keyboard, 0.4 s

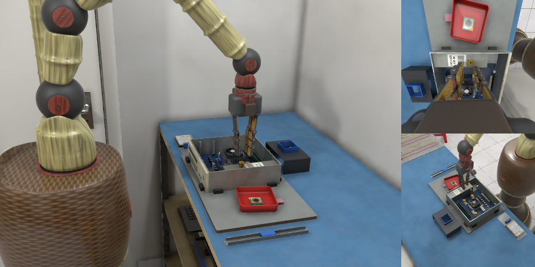R 138 554 1206, 1 100 1, -96 1 -29, 26. Camera 686, 0 39 92, 100 -1 0

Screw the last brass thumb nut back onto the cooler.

> a4 f11 s11 e2
